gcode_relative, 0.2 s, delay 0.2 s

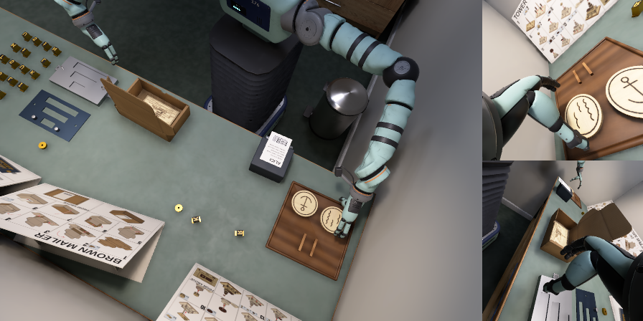R 517 -296 129, 0 0 -100, 22 98 0, 62, tips 12 2 105, 17 77 106, 3 76 105. L 493 651 77, 2 1 -100, -92 -38 -2, 81, tips 13 19 99, 18 -97 99, 3 -98 100. Base. Camera 860 437 1022, -32 -15 -93, -59 80 8

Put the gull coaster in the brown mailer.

T2 G91 G1 X0.1 Y0.2 Z-17.6
